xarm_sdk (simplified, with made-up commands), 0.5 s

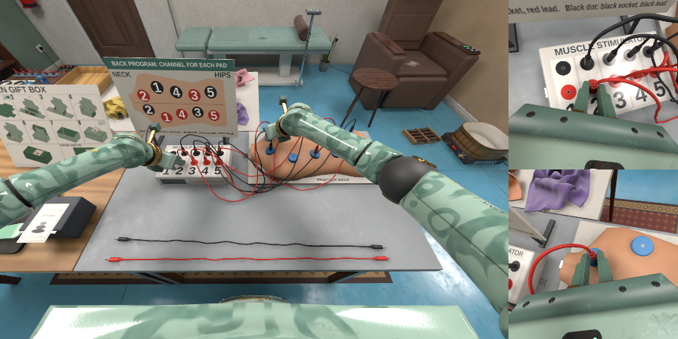R 681 -64 99, 57 28 -77, 44 -90 0, 15. L 566 274 74, 52 -23 -82, -41 -91 0, 16. Base. Head 0 53. Camera 131 0 594, 61 0 -80, 0 -100 0
right.set_servo_cartesian([681.4, -64.3, 99.3, -179.9, -39.7, 25.7])
right.set_gripper_position(117)
left.set_servo_cartesian([565.7, 273.6, 74.3, -179.8, -34.6, -24.6])
left.set_gripper_position(121)
base.move(0.0, 0.0, 0.0)
head.move(0.0, 52.6)

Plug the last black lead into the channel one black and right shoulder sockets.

right.set_servo_cartesian([668.4, -71.0, 121.7, -179.7, -39.4, 25.6])
right.set_gripper_position(185)
left.set_servo_cartesian([554.1, 279.6, 97.0, -179.8, -34.5, -24.6])
left.set_gripper_position(182)
base.move(-0.1, 0.0, 0.0)
